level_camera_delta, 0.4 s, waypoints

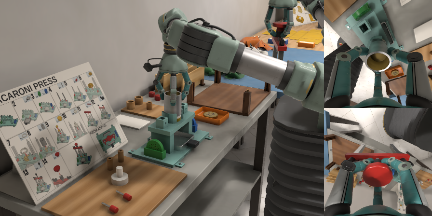R 417 283 1437, 0 100 0, -60 0 -80, 20, tips 0 -19 146, 16 8 145, -16 8 145. L 34 450 1228, 0 100 0, -87 0 50, 50, tips 0 33 146, 28 -16 146, -29 -16 146. Base. Camera 620, 0 37 93, 100 0 0

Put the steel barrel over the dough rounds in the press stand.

R500497499500500500514t502538472i461473459m536475465 L501501500500500500503t500502500i502499500m498499500 B500500500
